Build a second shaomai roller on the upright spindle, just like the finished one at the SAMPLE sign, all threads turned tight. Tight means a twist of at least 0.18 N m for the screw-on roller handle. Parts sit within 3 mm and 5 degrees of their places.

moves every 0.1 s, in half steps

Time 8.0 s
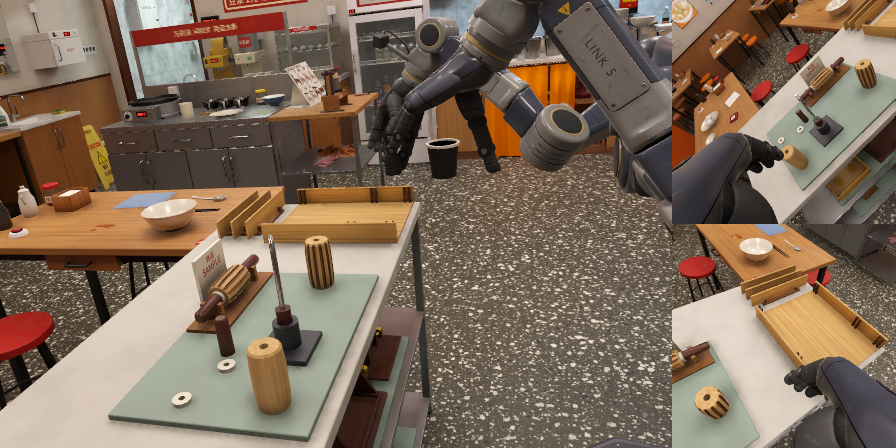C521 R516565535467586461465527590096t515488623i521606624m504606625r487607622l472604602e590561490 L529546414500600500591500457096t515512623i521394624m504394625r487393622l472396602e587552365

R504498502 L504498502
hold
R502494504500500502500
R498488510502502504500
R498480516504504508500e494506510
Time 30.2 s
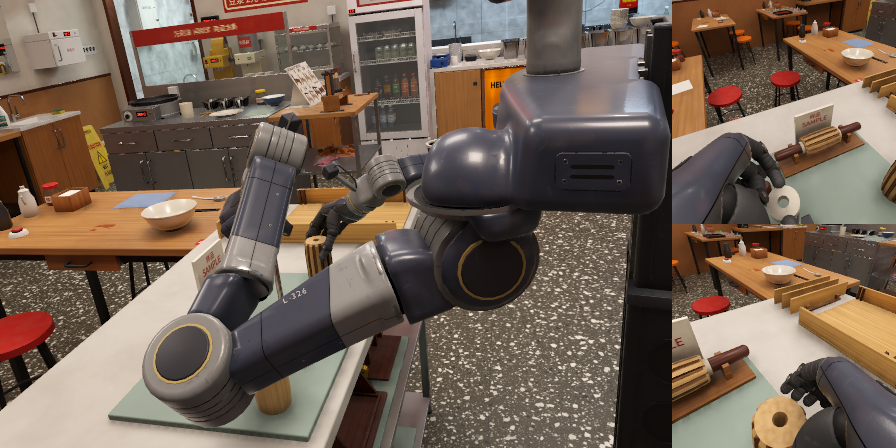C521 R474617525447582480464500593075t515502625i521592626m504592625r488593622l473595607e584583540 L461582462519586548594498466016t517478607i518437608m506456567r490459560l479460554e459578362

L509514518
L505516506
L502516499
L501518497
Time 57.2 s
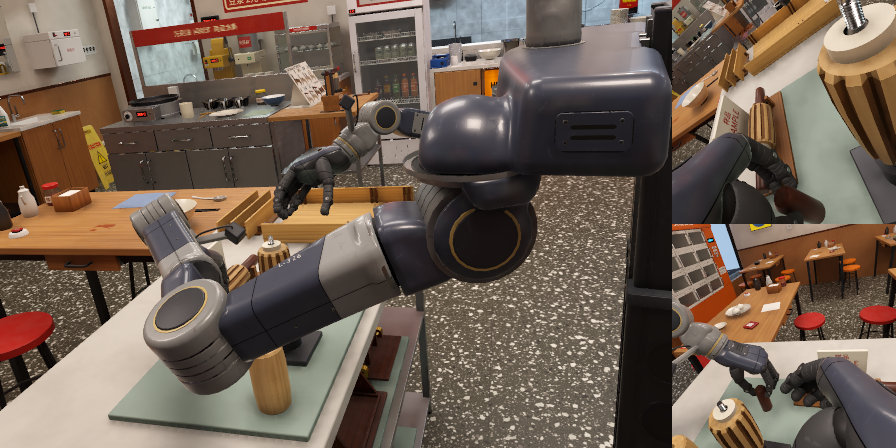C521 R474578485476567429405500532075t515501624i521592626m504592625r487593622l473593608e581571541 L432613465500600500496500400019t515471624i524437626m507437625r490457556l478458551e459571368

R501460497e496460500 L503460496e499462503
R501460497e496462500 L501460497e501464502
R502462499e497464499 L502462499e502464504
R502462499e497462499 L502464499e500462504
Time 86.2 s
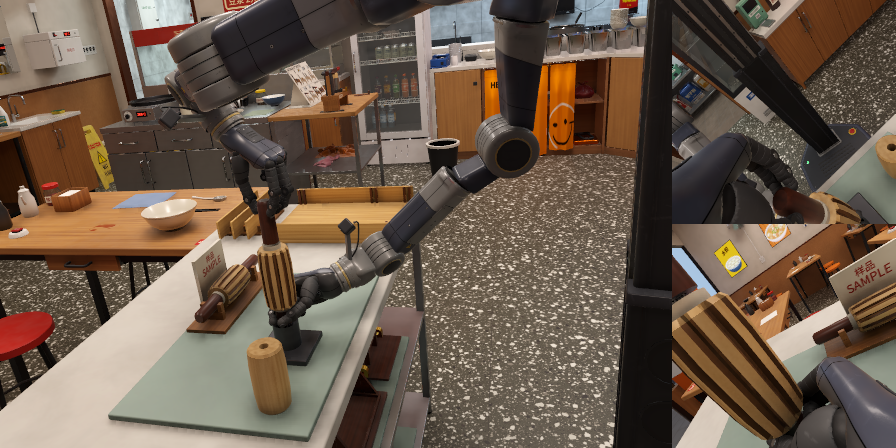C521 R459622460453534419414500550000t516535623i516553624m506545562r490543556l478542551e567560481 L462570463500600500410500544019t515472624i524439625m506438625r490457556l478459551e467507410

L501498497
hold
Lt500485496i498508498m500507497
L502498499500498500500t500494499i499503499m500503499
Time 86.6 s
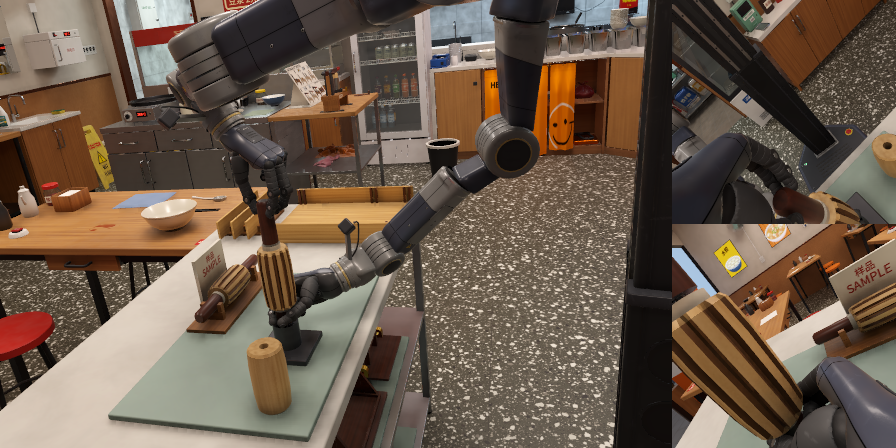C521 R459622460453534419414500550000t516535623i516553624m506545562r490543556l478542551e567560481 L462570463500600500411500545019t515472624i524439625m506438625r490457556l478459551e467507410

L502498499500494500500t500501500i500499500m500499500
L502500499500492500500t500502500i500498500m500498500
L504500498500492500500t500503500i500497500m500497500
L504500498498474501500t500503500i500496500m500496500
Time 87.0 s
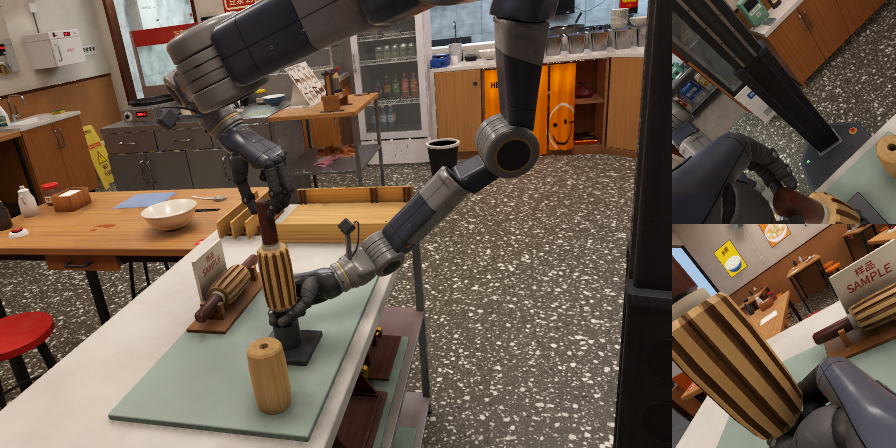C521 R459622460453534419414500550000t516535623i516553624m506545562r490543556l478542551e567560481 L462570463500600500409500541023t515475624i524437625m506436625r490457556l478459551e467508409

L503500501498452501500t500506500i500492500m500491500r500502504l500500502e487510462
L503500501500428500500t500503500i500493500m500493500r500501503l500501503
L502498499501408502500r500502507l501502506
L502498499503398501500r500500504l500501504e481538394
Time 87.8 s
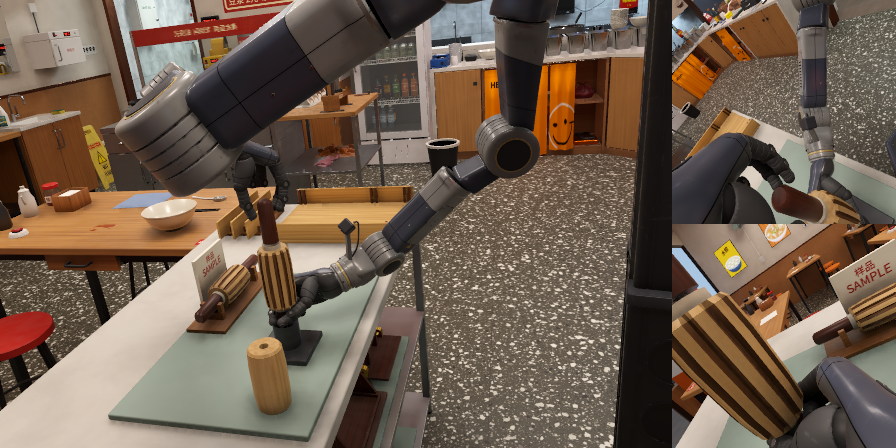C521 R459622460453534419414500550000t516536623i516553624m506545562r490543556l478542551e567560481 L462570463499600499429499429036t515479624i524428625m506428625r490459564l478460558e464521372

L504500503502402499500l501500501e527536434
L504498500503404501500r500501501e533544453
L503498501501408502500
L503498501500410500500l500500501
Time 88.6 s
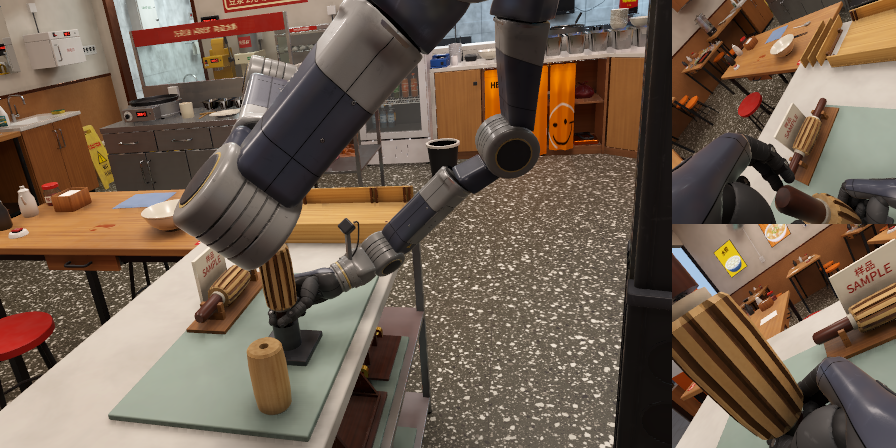C521 R459622460453534419414500550000t516536623i516553624m506545562r490543556l478542551e567560482 L462570463501600500569500428036t515479624i524428625m506428625r490460566l478460560e476538368

L502502499498396501500e515516588
L502502499496402502500
L504500498496418502500
L505502497498438501500
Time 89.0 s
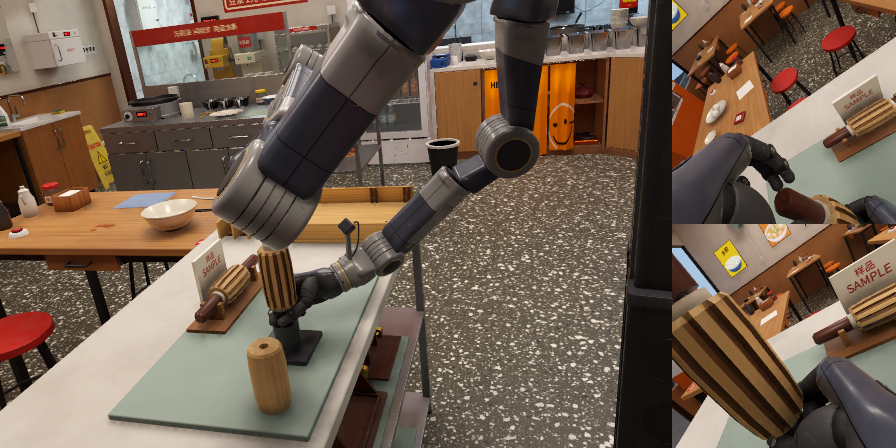C521 R459622460453534419414500550000t516536623i516553624m506545562r490543556l478542551e567560482 L462570463500600501600500490036t515479624i524428625m506428625r490460566l478460560e480541385

L504500498498468501500
hold
hold
hold
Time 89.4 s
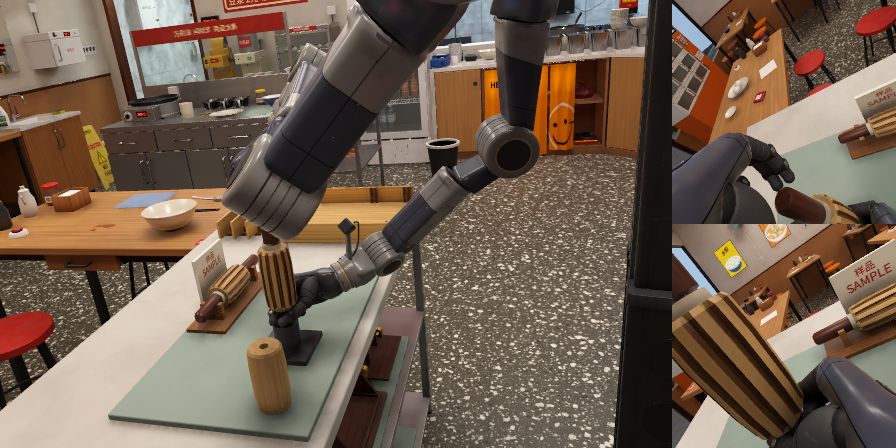C521 R459622460453534419414500550000t516536623i516553624m506545562r490543556l478542551e567560481 L462570463500600500600500505036t515479624i524428625m506428625r490460566l478460560e480540389

hold
Rt500513496i502490496 L503502501t500495500i500505500m500505500
L501502502497504499500
L501500502497506499500t500495500i500505500m500505500
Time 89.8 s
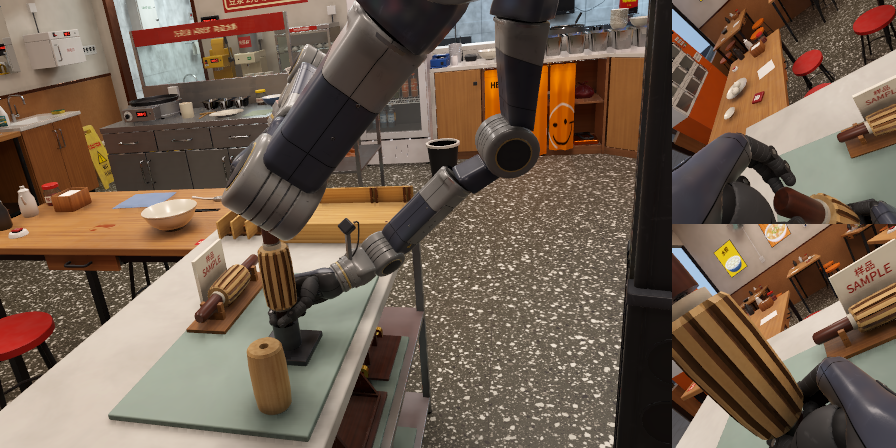C521 R459622460453534419414500550000t516535623i517553624m506545562r490543556l478542551e567560481 L462571463500600499600500503029t515476624i524432626m506431626r490460566l478460560e480540389

L503498501500506500500t500495500i500505500m500505500
L502498499t500495500i500505500m500505500
L502500499500504500500t500501500i500506500m500505500
L502500499500506500500t500501500i500501500m500506500e493494494
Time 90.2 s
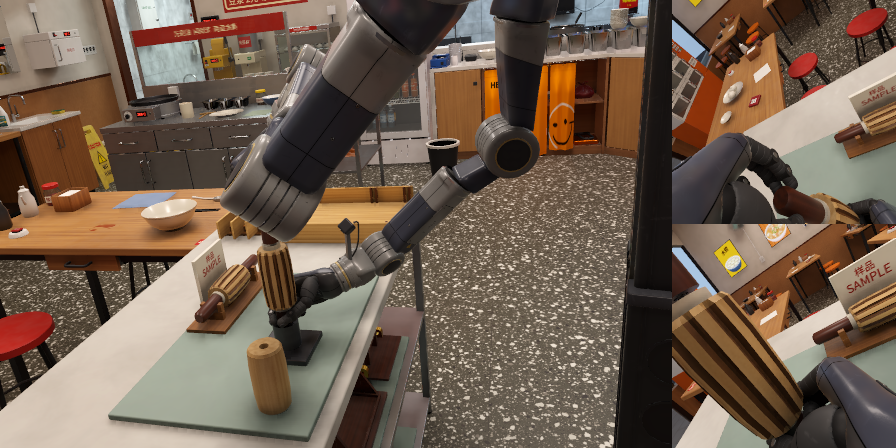C521 R459622460453534419414500550000t516535623i517553624m506545562r490543556l478542551e567560482 L462571463500600499600500499022t515474625i524437626m506438626r490460566l478460560e480540389

L502500499500506500500t500495499i500502499m500501499
L502500499500510500500t501486497i499504499m500502499r500500498l501500498
L502500499500518500500t501480495i499507498m500504497r500500497
L502498499500536500500t501486496i499507498l501500497
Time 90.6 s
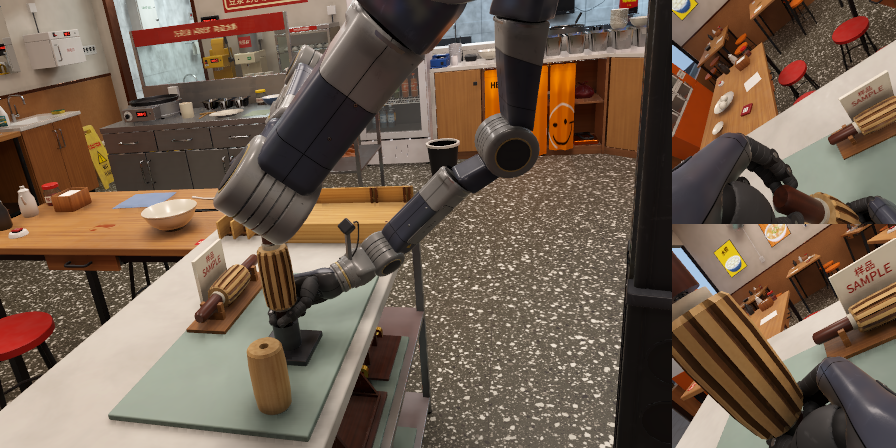C521 R459622460453534419414500550000t516535623i517553624m506545562r490543556l478542551e567560482 L462571463500600499599500487019t516471624i524437626m506437625r490460564l479460558e479540386

L502500499500558500500r500500497
L502500499500582500500r500500497l500500498e488496422
L504500498502600499500t500486496i498508497m500506498l500500498
L503500496502606499500t500484495i498509497r500500497l500500498e480474415
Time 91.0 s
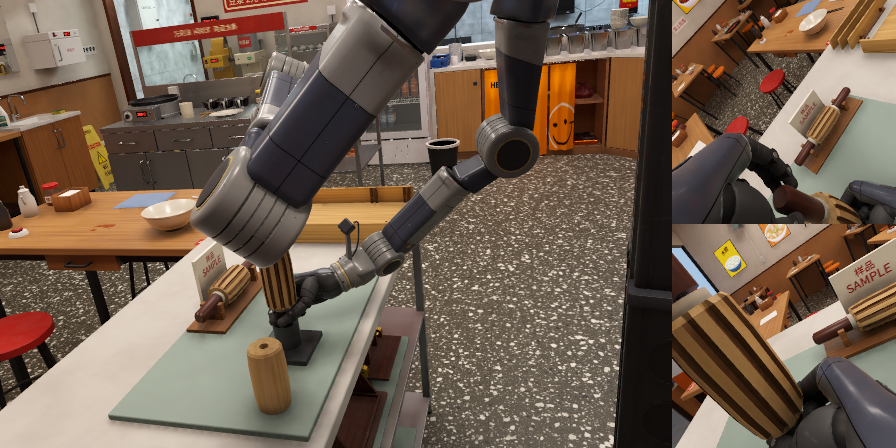C521 R459622460453534419414500550000t516535623i517553624m506545562r490543556l478542551e567560482 L462571463500600499571499430019t516471624i524437625m506438625r490460561l479460555e477539371

L501498497502604499500t501482495m500507497l500499498
L502500499500600500500r500499497l500499498
L502500499500594500500l500499498
L502500499499592498500t500483495i499510497r500499498l500499498
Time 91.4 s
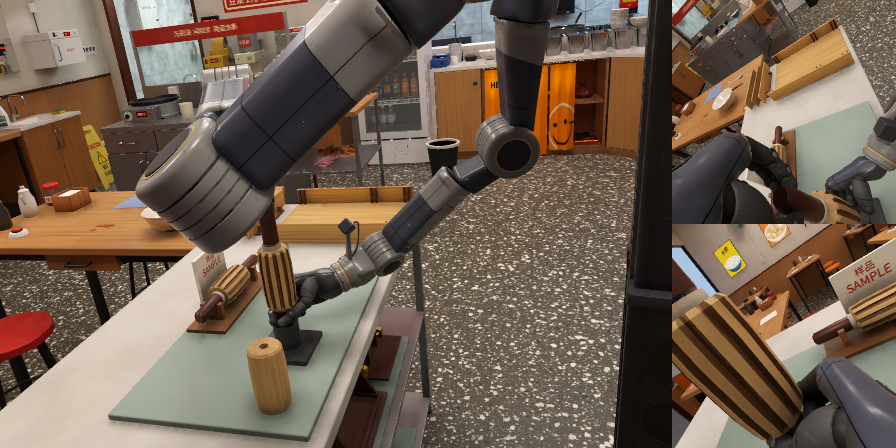C521 R459622460453534419414500550000t516535623i517553624m506545562r490543556l478542551e567560482 L462571463499600499505499400019t516471624i524437625m507438625r490459558l478459552e471530361

L502500499501592497500
L503498501501592497500
L503498501499600498500r500499499
L503500501500608500500
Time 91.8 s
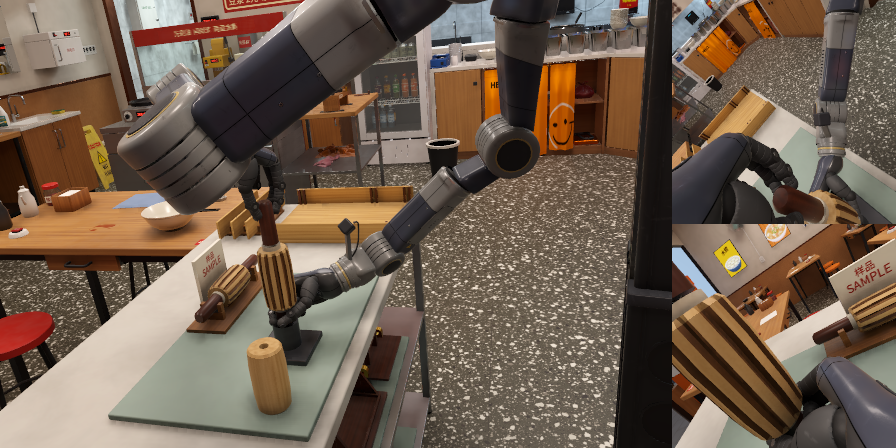C521 R459622460453535419414500550000t516535623i517553624m506545562r490543556l478542551e567560481 L462571463500600499437499423019t515471624i525437625m507438625r490458556l478459551e465523369

L503498501500610500500e481456602
L504498500500610500500
L503500501500610500500
L504498500500604500500e513454618
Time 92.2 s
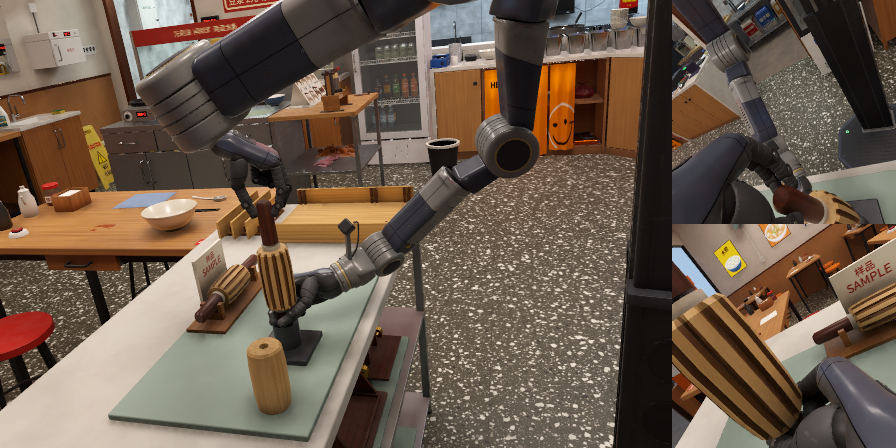C521 R459622460453534419414500550000t516535623i517552624m506545562r490543556l478542551e567560481 L462571463500600500400500495019t515471624i525437625m507438625r490458556l478459551e463514393

L504498500500588500500
L502498499500566500500
L502498499498536501500
L502498499499512503500
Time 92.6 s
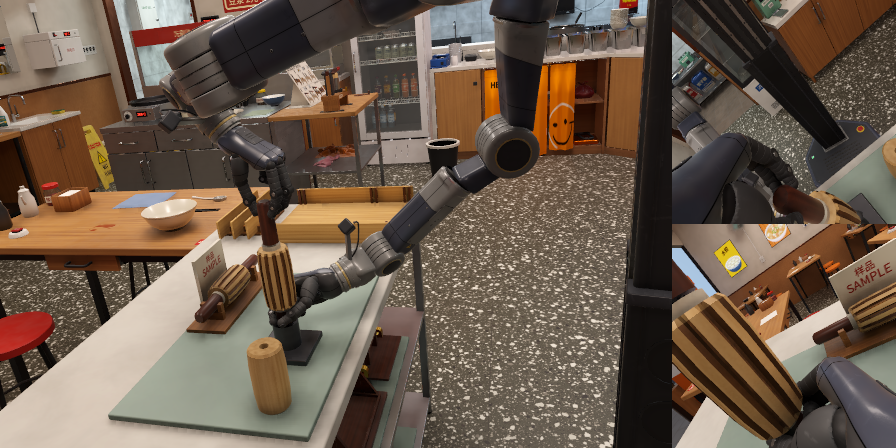C521 R459622460453534419414500550000t516535623i517552624m506545562r490543556l478542551e567560481 L462571463501600500406501535019t515471624i525437625m507438625r490458556l478459551e467509407

hold
hold
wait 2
L504498498t502483495r499499500
hold
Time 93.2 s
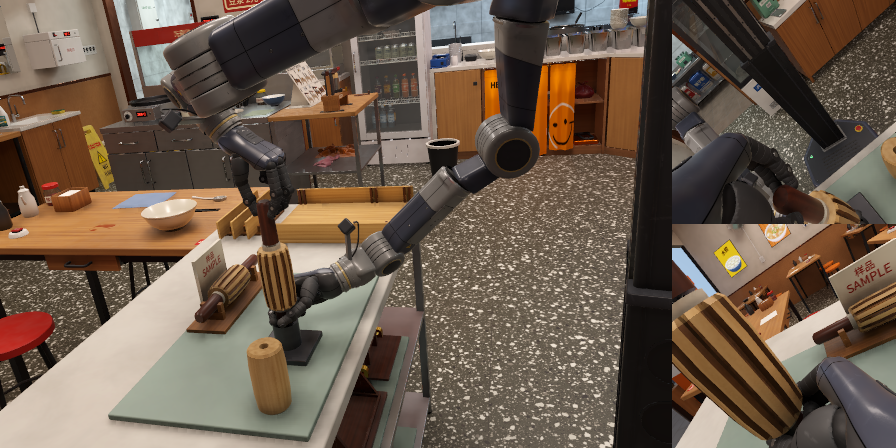C521 R459622460453534419414500550000t516535623i517552624m506545562r490543556l478542551e567560481 L462571463500600500406500535019t515471624i525437625m507438625r490458556l478459551e467508407

hold
Rt501514495i501492497 Lt502484495
L504498498500498500500t501492498i499504499m500503499
L504498498500494500500t500501500i500499500m500499500
L502498499500492500500t500501500i500498500m500498500
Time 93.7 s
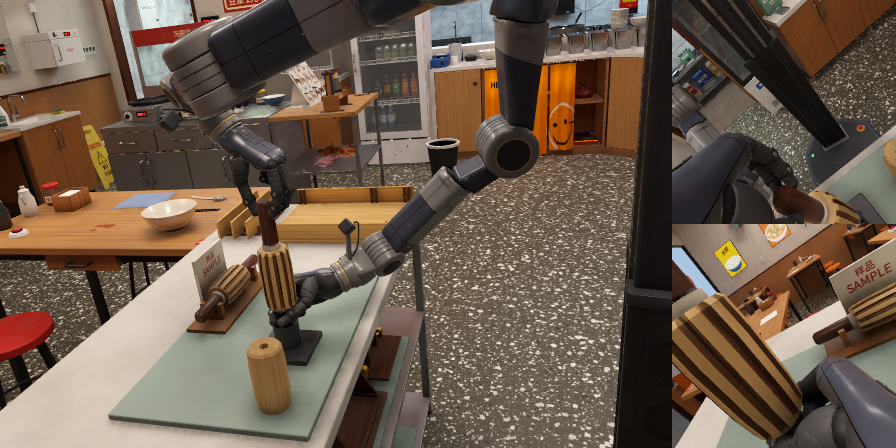C521 R459622460453534419414500550000t517536623i517553624m506545562r490543556l478542551e567560481 L462571463500600500405500532021t515473624i525436625m507436625r489457556l478459551e466509407

L501498497500490500500t500502500i500497500m500497500
L502498499500468500500t500503500i500496500m500497500
L503498501500442500500t500507500i500493500m500492500r500501502l500500501e483516446
L502498499500416500500t500505500i499494500r501503504l501503503
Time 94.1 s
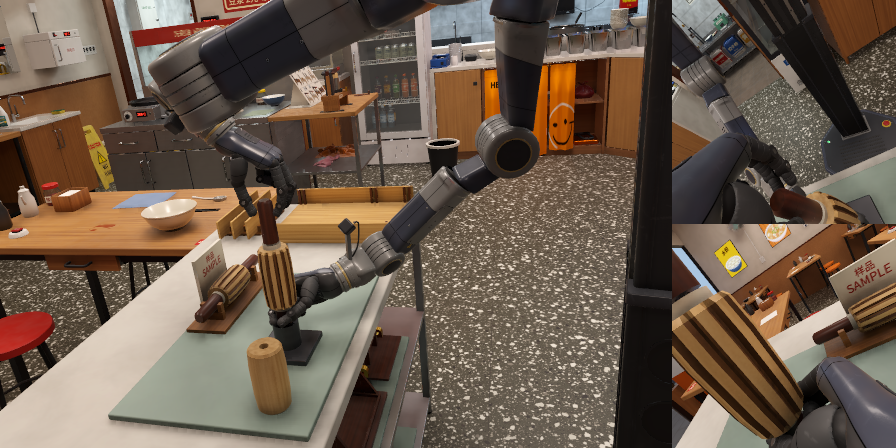C521 R460622460453534419414500550000t517536623i517553624m506545562r490543556l478542551e567560481 L462571463500600499400500500032t515477624i525430625m507430625r490458557l478459552e464511400

L502500499500396500500r500502506l501502505e485538392
L502498499500388500500m500499500r500501504l500501503
L502498499501388502500l500500502
L501498502501392502500r500500502l500500502e515536400
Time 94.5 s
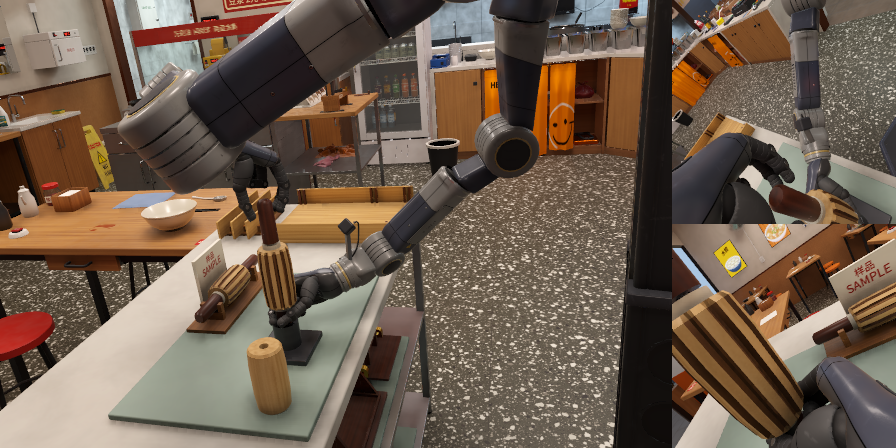C521 R459622460453534419414500550000t517536623i517553624m506545562r490543556l478542551e567560481 L462571463499600499433498426036t515479624i524428625m507428625r490460562l478461556e463520376

L504496503502396499500
L504498503502404499500r500500502l501500502
L504498503501410502500r500500502l501500502
L503498501501412502500r500500502
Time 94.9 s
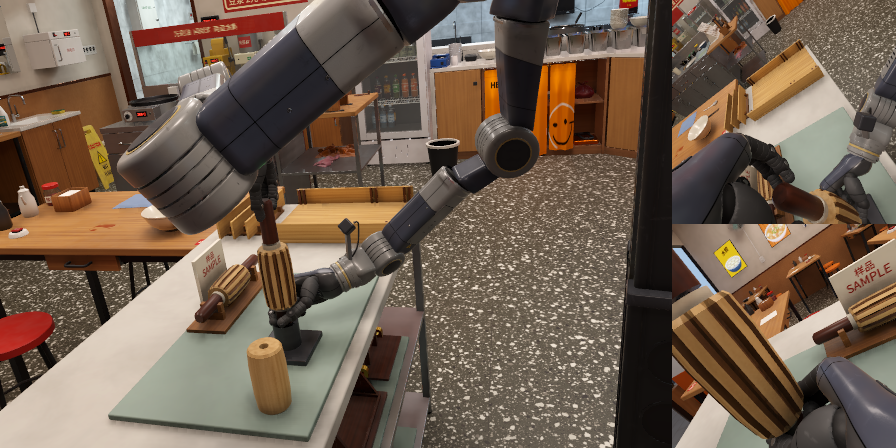C521 R459622460453534419414500550000t517536623i517553624m506545562r490543556l478542551e567560482 L462570463500600499490499400037t515479624i524428625m507428625r490460564l479461558e467525362

L503500501500414500500
L503500501500414500500r500500501
L503500501500406500500e521538535
L501500502499394503500
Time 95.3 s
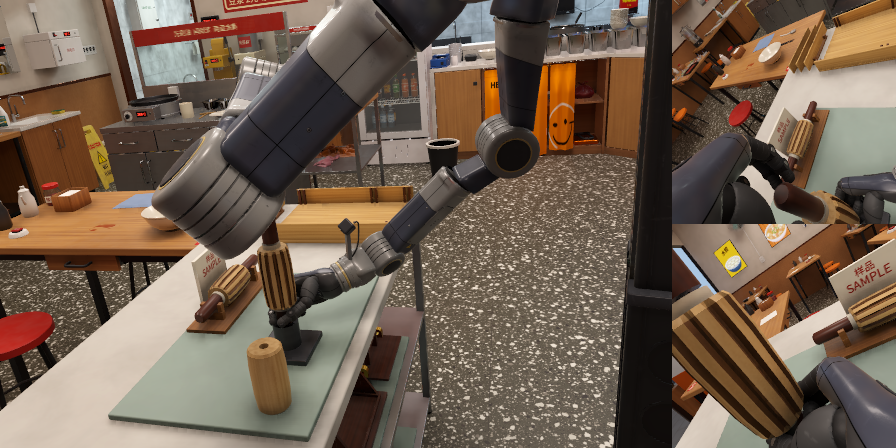C521 R459622460453534419414500550000t517536623i517553624m506545562r490543556l478542551e567560482 L462570463501600500555499416037t515479624i524428625m507428625r490460566l479461559e472533364

L500500500499388503500
L502500499498386501500e518518600
L502500499498398501500
L503500501496418502500
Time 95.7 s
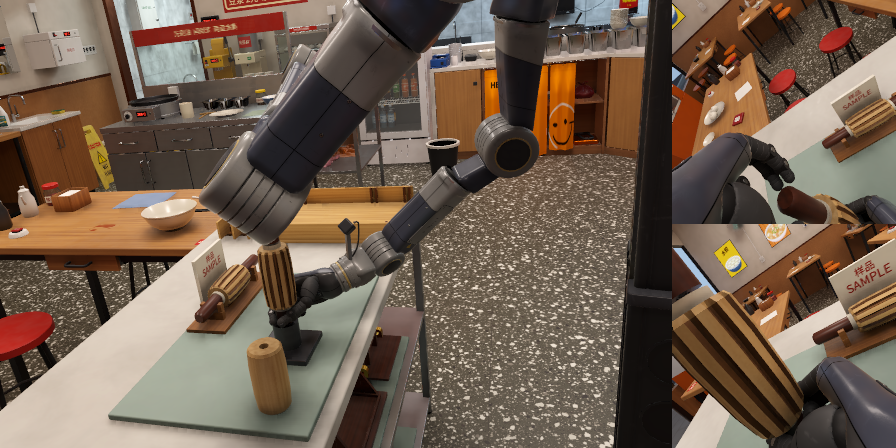C521 R460622460453534419414500550000t517536623i517553624m506545562r490543556l478542551e567560482 L461570463500600501598500482037t515479624i524428625m507428625r490460566l479461559e477538383

L505502497496446502500
L504500498498476501500
Rt499513495
hold
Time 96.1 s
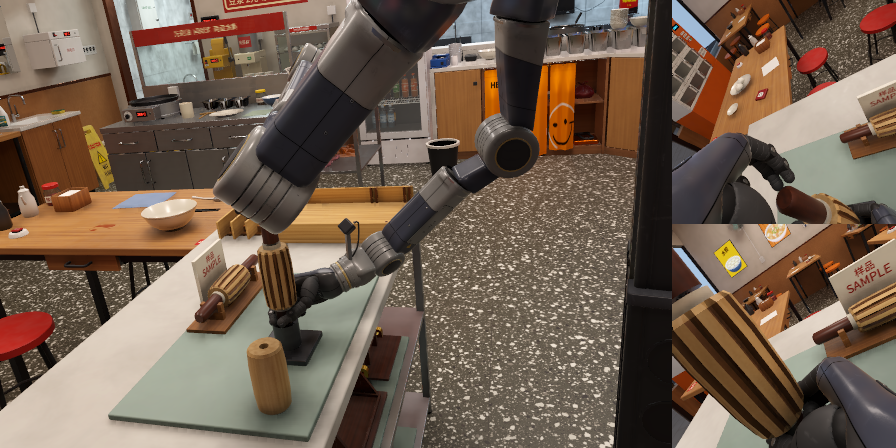C521 R459622460453534419414500550000t517536623i517553624m506545562r490543556l478542551e567560482 L462570463500600500600500507037t515479624i524428625m507428625r490460566l479461559e478538390

Lt500499500i500501500m500501500
L502500499498502501500t500495500i500505500m500505500
L501502502497504499500
L502502504497506499500t500495500i500505500m500505500
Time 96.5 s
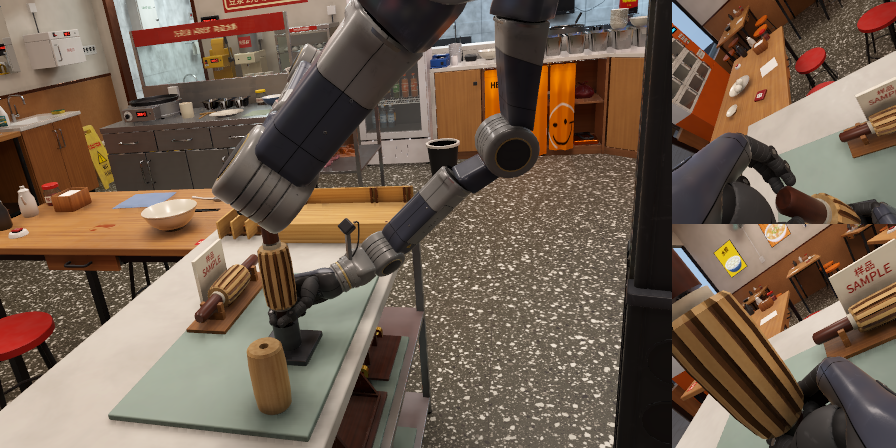C521 R459622460453534419414500550000t517536622i517553624m506545562r490543556l478542551e567560482 L461571463500600499600500505028t515475624i524432625m507432625r490460566l479461559e478538390

Lt500496500i500505500m500505500
L503498501500504500500t500496500i500505500m500505500
L500498500500506500500t500495500i500506500m500505500
L500500500500506500500t500501500i500501500m500505500
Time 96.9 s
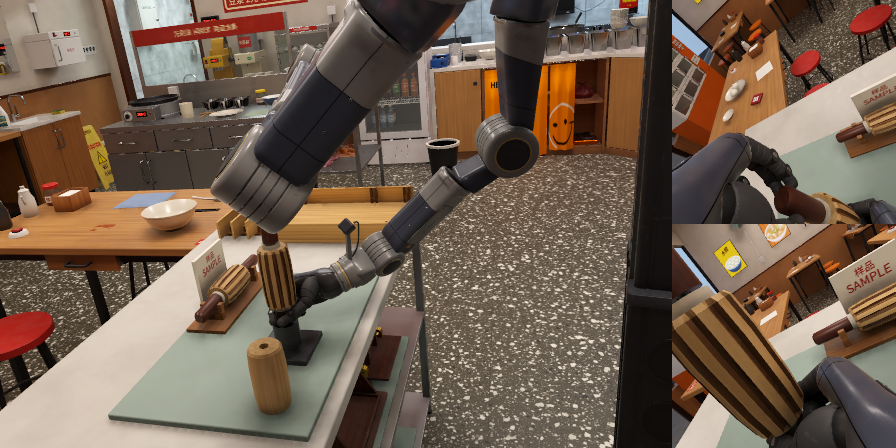C521 R459622460453534419414500550000t517536622i517553624m506545562r490543556l478542551e567560482 L461571464500600498600500501021t515473625i524437626m507438626r490460566l479461559e478538390

L502500499500506500500t500498500i500502500m500501500
L504500500500508500500t501490498i499505499m499502499r500500499e492496493
L503500501500512500500t501483496i499508498m499504498r500500497l500500497
L502498499500528500500t502480494i498510497m499507497l501500497
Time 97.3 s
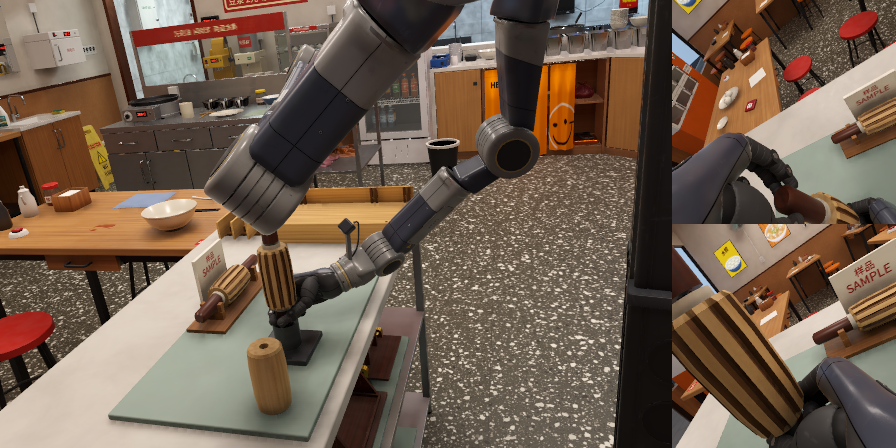C521 R459622460453534419414500550000t517536622i517553624m506545562r490543556l478542551e567560482 L461571464500600498600500492019t515472625i524437626m506438625r490460564l479461558e477537388

L501500497502550499500i498510496r500500497
L503500496502574499500t501481494i498512496m500508497r500500497l501499498e487496426
L503500496502594499500l500500498
L503500496502604499500r500500497l500500498e482476411
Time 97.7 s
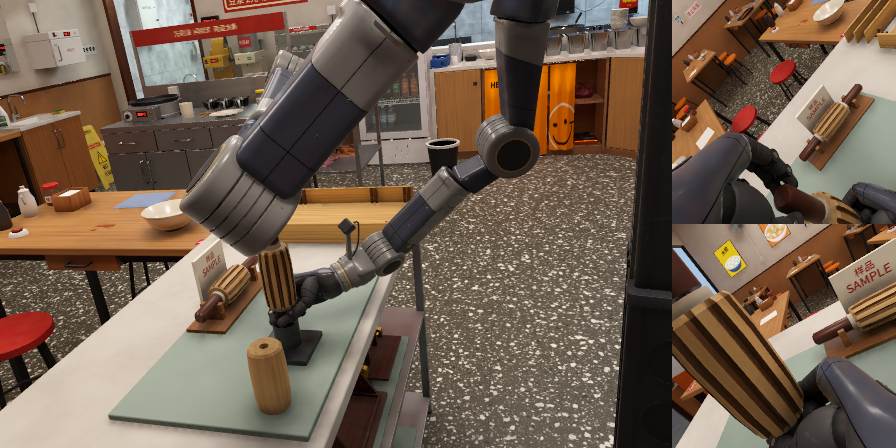C521 R460622460453534419414500550000t517536622i517553624m506545562r490543556l478542551e567560481 L462571464500600499584499445018t515471624i524437626m506439625r490460561l479460555e475537373

L504500498502606499500r500499497l500500498
L504500498500602500500
L503500496499594498500r500499498l500499498
L501500497501588497500
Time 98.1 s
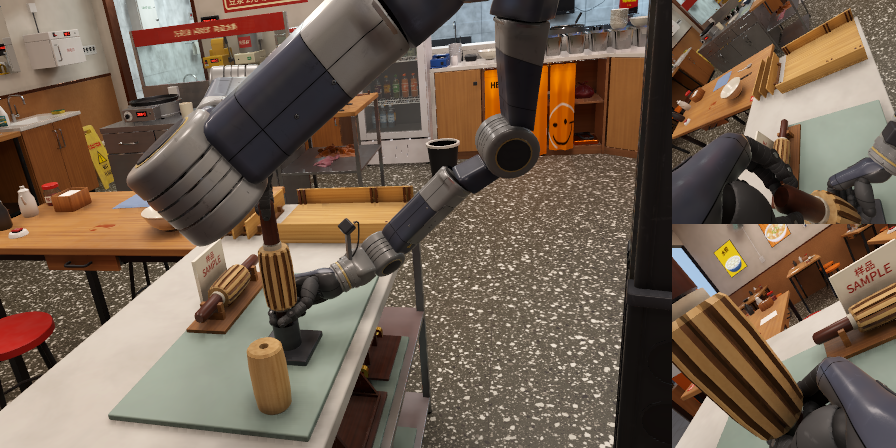C521 R460622460453534419414500550000t516536622i517553624m506545562r490543556l478542551e567560482 L462571463500600499514499401018t515471624i524437626m506439625r490459558l479460553e469528361

L502500499501586497500r500499498l500499498
L503500501502588499500
L503500501500592500500
L503498501499598498500r499499499l500499499
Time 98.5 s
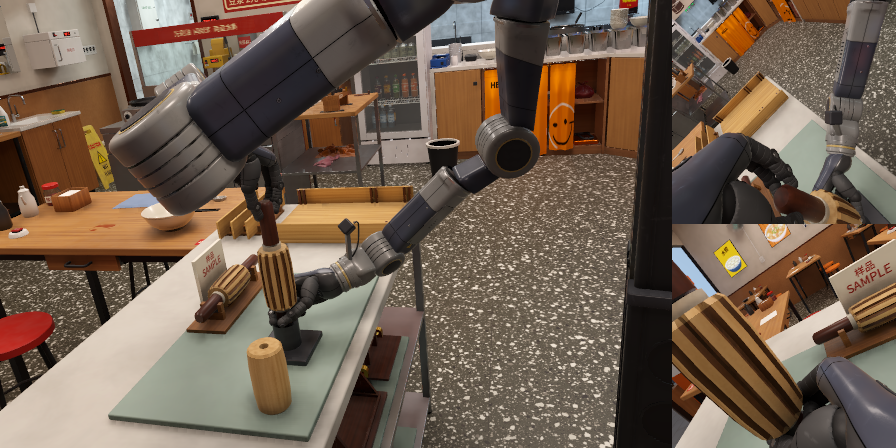C521 R459622460453535419414500550000t516536622i517553624m506545562r490543556l478542551e567560481 L462571463499600500457499410018t515471624i524437626m506439625r490458556l478459551e465522366

L503500501499604498500e481466591
L504500500500608500500
L504498500500610500500
L504498500500610500500
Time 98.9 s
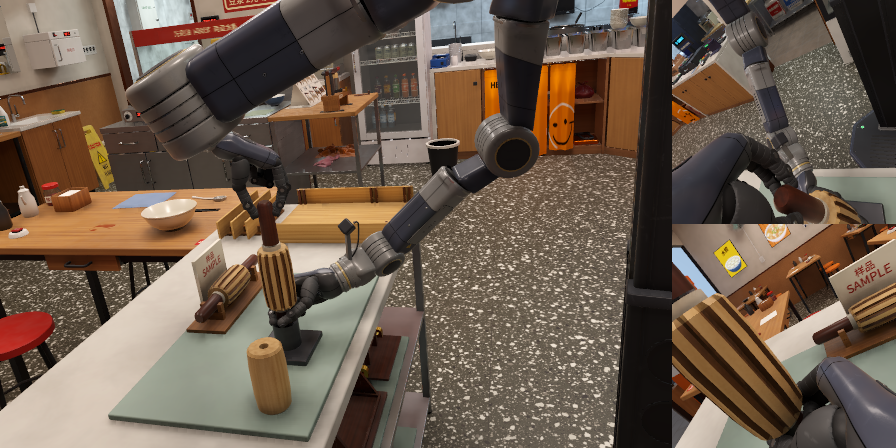C521 R459622460453535419414500550000t516535622i517553624m506545562r490543555l478542551e567560481 L462571463500600500402500479018t515471624i524437626m506439625r490458556l478458550e462515387

L503498501500602500500e518456613
L502498499498584501500
L502498499499558503500
L502498499501526502500
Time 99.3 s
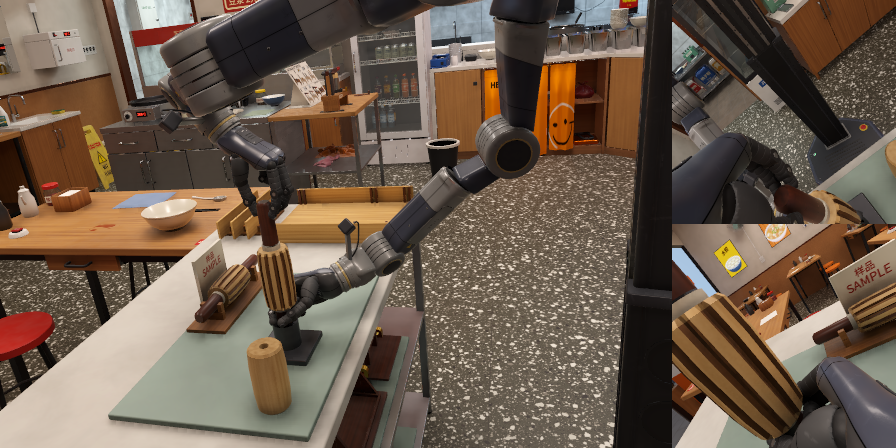C521 R459622460453534419414500550000t516536622i517553624m506545562r490543556l478542551e567560481 L462571463500600500405500533018t515471625i524437626m506439625r490458556l478458550e466508406

L501498497500506500500
hold
hold
L504498498499498503500t500490497i499507498m500504498
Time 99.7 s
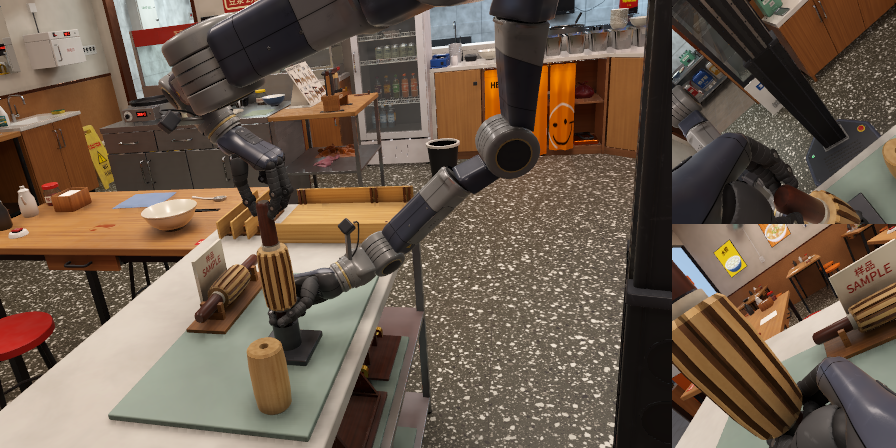C521 R459622460453535419414500550000t516536622i517553624m506545562r490543555l478542551e567560481 L462571463501600500406501533018t515471624i524437626m506439625r490458556l478458550e466508407

L504498498501494502500t500499500i500501500m500501500
L502498499500492500500t500501500i500498500m500499500
L502498499500488500500t500502500i500497500m500497500
L503498501500468500500t500503500i500496500m500496500
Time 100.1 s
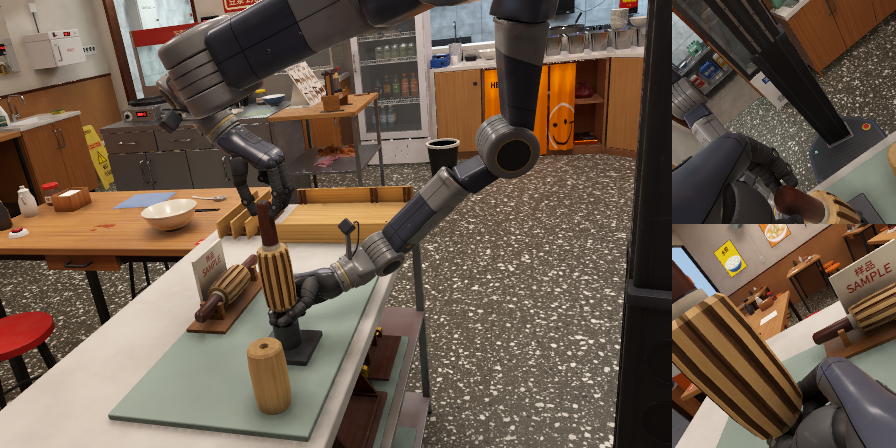C521 R459622460453534419414500550000t516536622i517553624m506545562r490543556l478542551e567560481 L462571463500600500403500524023t514474625i525435626m506437625r490458556l478458550e466508406

L503500501500442500500t501506500i500493500m500492500r500501502l500501501e482514449
L502500499498416501500i499493500m500491500r500501504l500501503
L502500499498398501500m500494500l501502506
L501498502501390502500t500501500r500501506l501501504e493540386
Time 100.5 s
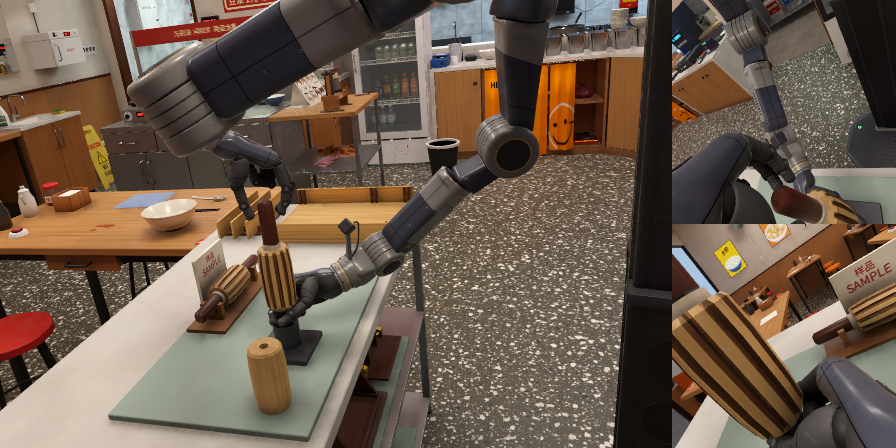C521 R459622460453534419414500550000t516536622i517553624m506545562r490543556l478542551e567560481 L462571463500600498409499459037t515479625i524427626m506428625r490459560l478460555e462514389

L501496502501388502500
L501498502501394502500r500501505l500500502e510528403
L502498504501400502500r500500502
L504498503501406502500i500501500r500500502e518526441
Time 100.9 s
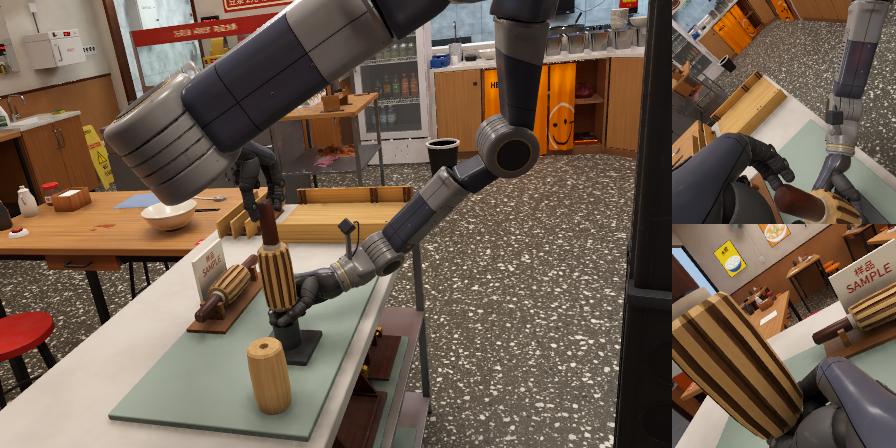C521 R459622460453534419414500550000t516536622i517553624m506545562r490543556l478542551e567560482 L461571464500600498465498406037t515479625i524427626m506428625r490460565l478460557e464520368

L504498503501410502500l501500502e525536459
L503498501501412502500
L503500501501412502500
L503500501501412502500l500501501
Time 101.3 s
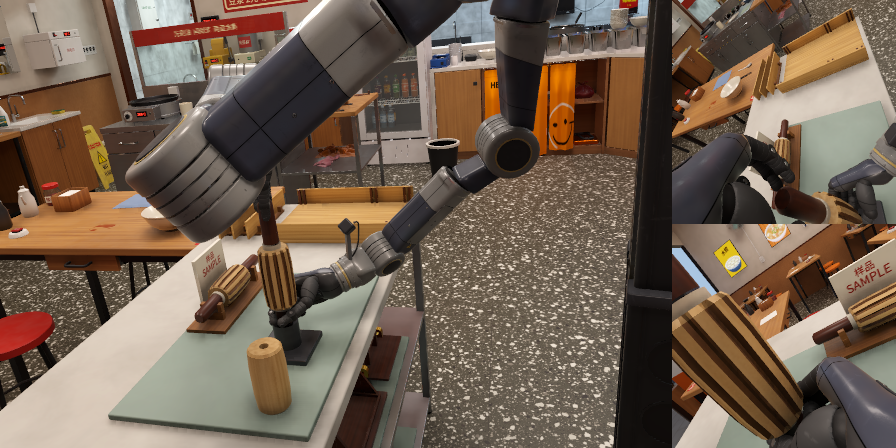C521 R459622460453534419414500550000t516536622i517553624m506545562r490543556l478542551e567560482 L462571464500600498531498405036t515479625i524428626m506428625r490460566l479460559e469527362

L503500501500406500500
L501500502498394501500
L500500500497388504500e520532585
L502500499497388504500
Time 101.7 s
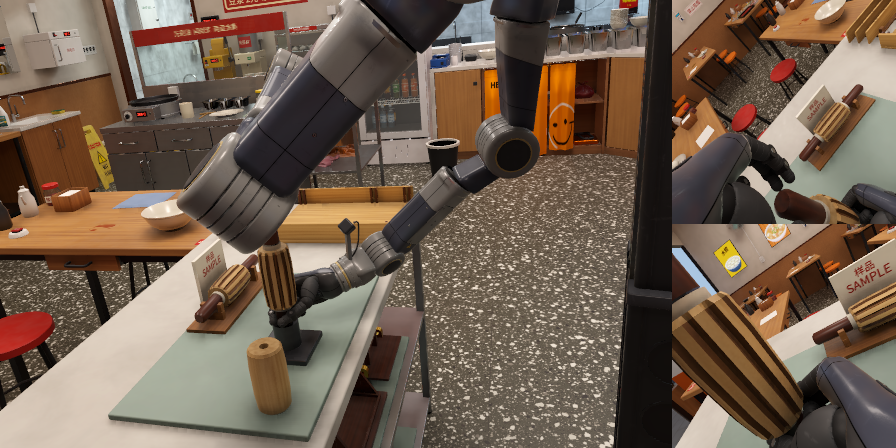C521 R459622460453534419414500550000t516536622i517553624m506545562r490543556l478542551e567560482 L461570464501600499589499455036t515479625i524428626m506428625r490460566l478461560e474536374

L504500498497398504500e509500595
L504502498497416504500
L502500499498446501500
L504500498498478501500
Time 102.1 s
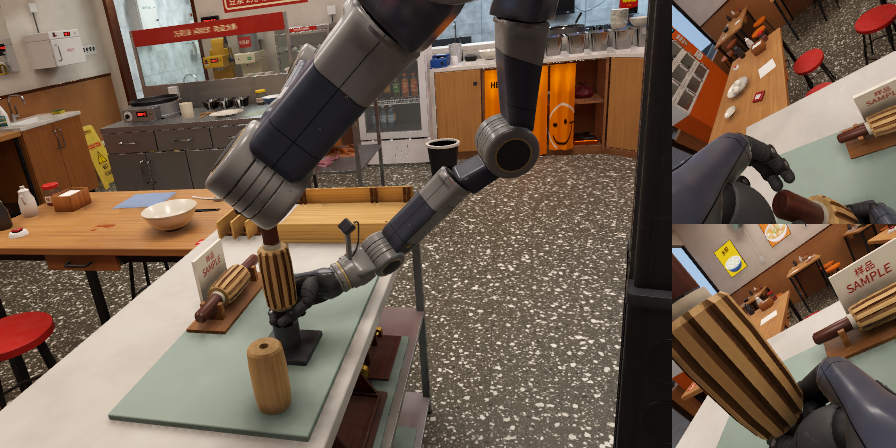C521 R459622460453534419414500550000t516536622i517553624m506545562r490543556l478542551e567560482 L461571464500600499600500506036t515479625i524428626m506428625r490460566l478461560e477537390

L503500496
hold
hold
hold
L502500499500502500500t500494500i500507500m500505500
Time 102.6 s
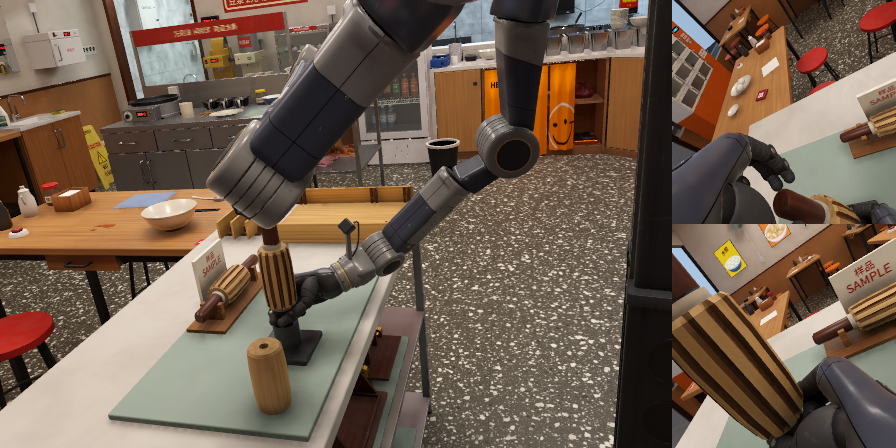C521 R459622460453534419414500550000t516536622i517553624m506545562r490543556l478542551e567560482 L461571464500600499600500507036t515479625i524428626m506428625r490460566l478461560e477537391

L504500498500504500500e493494494
L504500498500506500500t500494500i500508500m500505500
Lt500494500i500508500m500505500
L502498499500504500500t500494500i500507500m500505500
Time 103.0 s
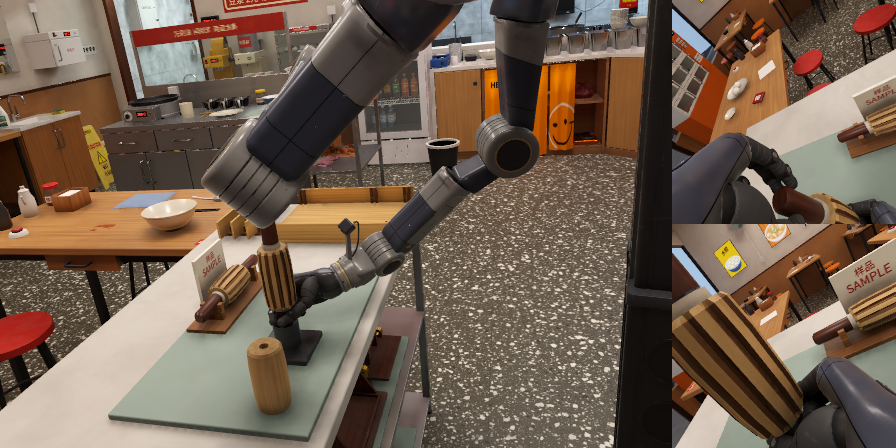C521 R459622460453534419414500550000t516536622i517553624m506545562r490543556l478542551e567560482 L462571464500600499600500503023t515473625i524437626m506434625r490460566l478461560e476536390

L502498499500506500500t500499499i500503499m500505500
L502500499500506500500m500505500
L502500499500506500500t500492498i499507498m500501499
L502498499500510500500t501484497i499509498m500503498r500500498l501499498
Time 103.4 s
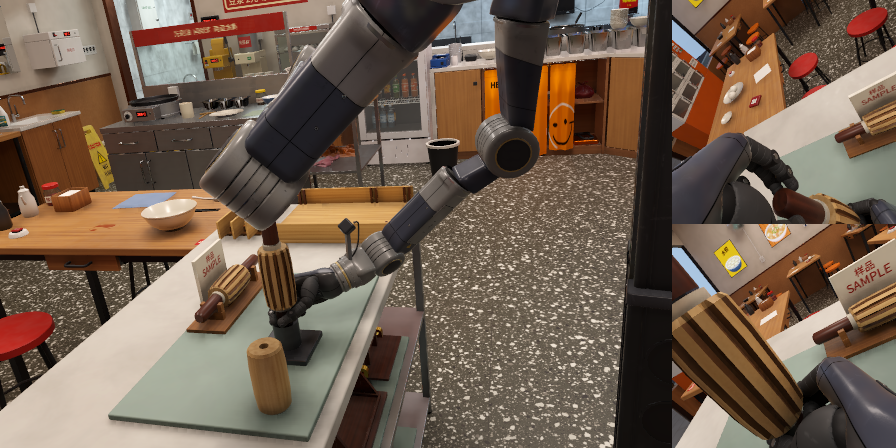C521 R459622460453534419414500550000t516536622i517553624m506545562r490543556l478542551e567560482 L462571463500600499600500499021t515474625i524439626m506438626r490460566l478461560e476536388

L502498499500518500500t501481496i498510498m500504498r500500497
L502500499502536499500t501483496m500505498l501499497
L504500498502558499500i498510497m500506498r500500497
L503500496500582500500i498511496m500507497r500500497l501500498e482488420
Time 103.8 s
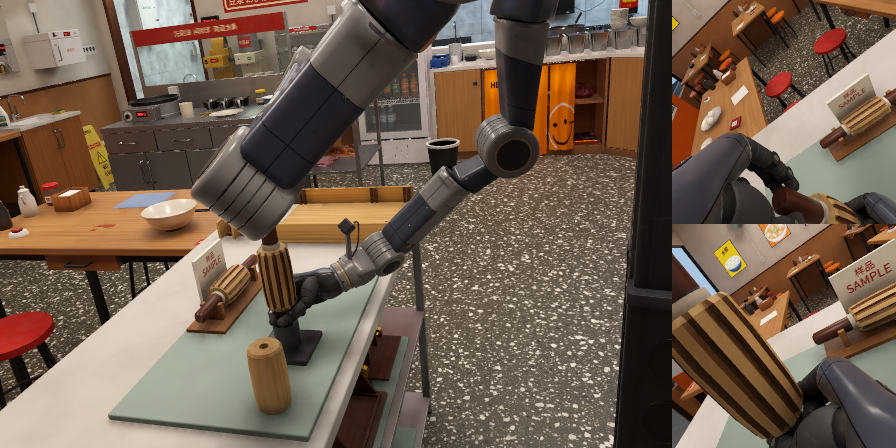C521 R459622460453534419414500550000t516536622i517553624m506545562r490543556l478542551e567560482 L462571464500600499596500472018t516471625i525439627m506437625r490460563l479460557e475537380

L503500496500600500500t501482495i498512496l500500498
L501500497501606497500t501480494i497512496m500508497r500500497l500500498e479466413
L504500498501604497500l500500498
L503500496502598499500r500499497l500499498
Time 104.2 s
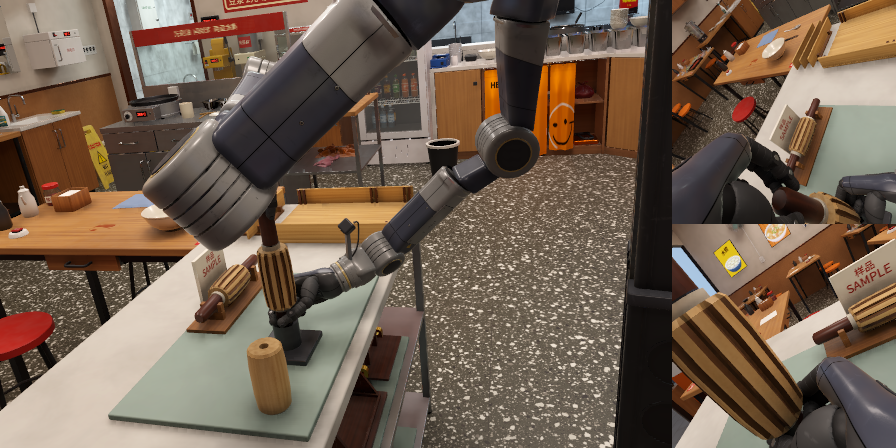C521 R459622460453535419414500550000t516536622i517553624m506545562r490543556l478542551e567560482 L462571463500600499557499418018t515471625i525440626m506438625r490460560l479460554e470529363

L501500497502590499500l500499498
L500500500500584500500
L500500500500582500500r500499498l500499498
L502500499499584498500
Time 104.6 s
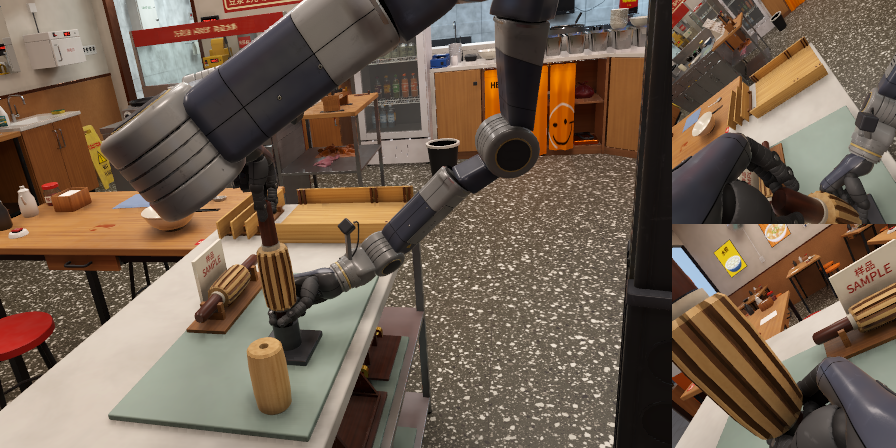C521 R459622460453535419414500550000t516536622i517553624m506545562r490543556l478542551e567560482 L462571463499600499486499401018t515471625i525440626m506438625r490459557l478459552e465521361

L502500499499592498500
L503500501500600500500r500498499e483480577
L504500500500604500500
L504500500499608498500
